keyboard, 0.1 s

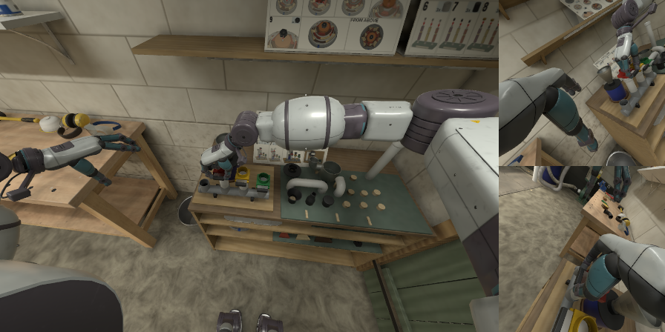R -124 525 404, 0 100 0, -99 0 11, 23, tips 21 27 153, 22 87 155, 9 55 79. L -435 419 373, 24 91 34, -54 41 -74, 119, tips 21 14 152, 30 -130 154, 6 -130 154. Base. Camera 754, 0 75 66, 100 0 0

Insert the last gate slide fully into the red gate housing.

R> x2 thumb -2 -8 2 index -1 9 2 middle 0 -2 0
